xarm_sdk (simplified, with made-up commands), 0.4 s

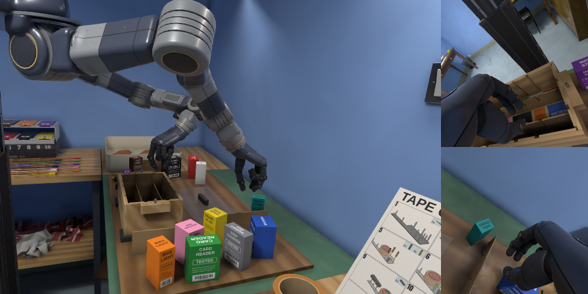R 573 -190 171, 2 0 -100, 100 -5 2, 15, tips 16 32 125, 24 62 125, 6 62 126, -10 40 66, -21 39 59. L 364 53 171, -10 -2 -100, 96 25 -10, 14, tips 15 -32 124, 24 -61 125, 6 -61 125, -10 -40 65, -21 -39 58. Base. Camera 172 -905 462, 38 90 -22, 92 -38 8
right.set_servo_cartesian([573.4, -189.8, 171.3, 179.0, -0.3, 87.0])
right.set_gripper_position(134)
right.move_thumb(15.6, 31.7, 124.5)
right.move_index(23.8, 61.8, 125.2)
right.move_middle(6.0, 61.9, 125.6)
right.move_ring(-9.8, 40.0, 66.1)
right.move_little(-21.0, 39.4, 59.4)
left.set_servo_cartesian([364.3, 52.6, 170.5, -174.4, -0.4, 104.4])
left.set_gripper_position(125)
left.move_thumb(14.9, -32.0, 124.4)
left.move_index(23.8, -61.0, 125.5)
left.move_middle(6.3, -61.4, 125.1)
left.move_ring(-10.0, -40.3, 65.3)
left.move_little(-21.3, -38.5, 58.2)
base.move(0.0, 0.0, 0.0)

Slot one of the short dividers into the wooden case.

right.set_servo_cartesian([578.5, -179.9, 169.4, 177.8, -0.1, 57.8])
right.set_gripper_position(132)
right.move_thumb(15.6, 31.6, 124.5)
right.move_middle(6.0, 61.9, 125.5)
right.move_ring(-9.9, 39.9, 66.0)
right.move_little(-20.7, 39.5, 59.5)
left.set_servo_cartesian([382.6, 156.0, 168.8, -174.9, -0.5, 123.4])
left.set_gripper_position(127)
left.move_thumb(14.8, -31.6, 124.8)
left.move_index(23.8, -61.1, 124.8)
left.move_middle(6.2, -61.3, 124.5)
left.move_ring(-10.1, -40.1, 66.1)
left.move_little(-21.4, -38.4, 58.7)
base.move(0.1, 0.0, 0.0)
